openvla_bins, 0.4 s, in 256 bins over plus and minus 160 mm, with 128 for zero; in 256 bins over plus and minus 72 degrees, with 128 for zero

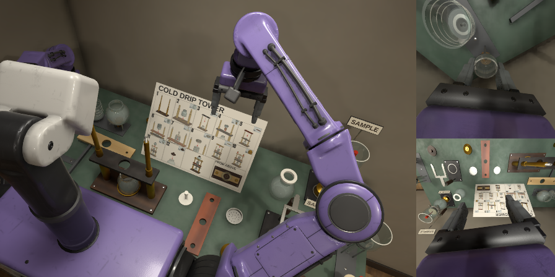R 63 -63 717, -11 60 79, -98 -22 3, 86. L -545 -165 1237, -11 60 79, -91 26 -32, 48. Base. Camera 1729, 11 -60 -79

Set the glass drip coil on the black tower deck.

128 128 128 128 128 128 232 131 111 104 128 128 128 102 128 128 128
